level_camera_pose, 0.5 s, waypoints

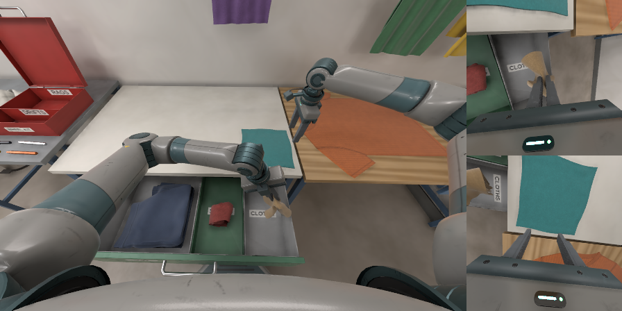R 262 480 505, 0 100 9, 0 -9 100, 70. L 153 561 247, 44 90 0, 90 -44 0, 9. Base. Head 0 51. Camera 793, 0 78 62, 100 0 0
R566620376500600509500491600070 L538640312544590500590456500009 B500500500 E500500

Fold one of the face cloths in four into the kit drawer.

R565620376500600509501491600070 L543654310559581499581441500005
